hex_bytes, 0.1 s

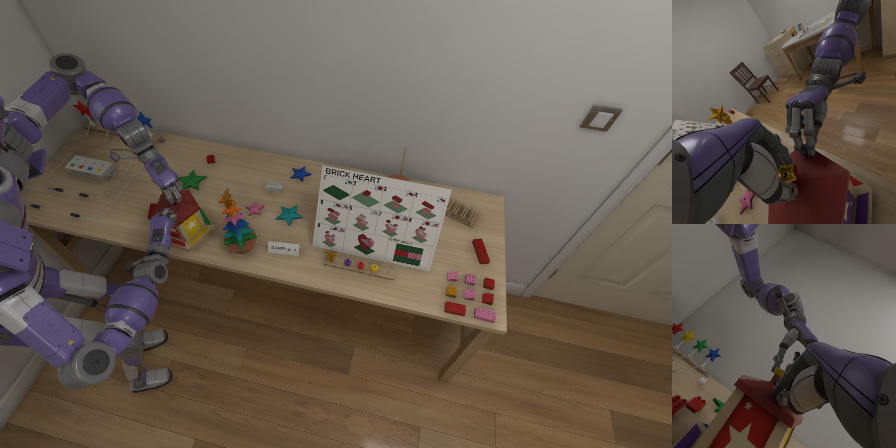R -530 1020 768, 3 57 82, 1 -82 57, 0, tips 15 48 122, 24 53 126, 7 54 126, -10 41 61. L -529 980 827, 0 100 0, -74 0 67, 25, tips 15 -26 125, 24 -65 125, 6 -68 127, -10 -41 66. Base. Camera 1909, 1 80 59, 100 -2 0

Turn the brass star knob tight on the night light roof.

800800800800800800FFF800800800800800800800800800800800800800800800800800800E9480177A7E080084380080083F7F08008007D8800800800
